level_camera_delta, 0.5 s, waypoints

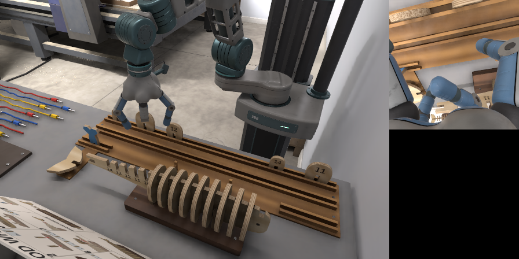R -131 450 585, -1 100 -1, 19 -1 -98, 84, tips 0 -126 136, 60 0 158, 0 -23 98, -50 0 158. Base. Camera 578, 2 63 78, 100 -3 0

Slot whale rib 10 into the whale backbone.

R469518614501565498499t500500500i501500500m500500501r500500501 B500500500
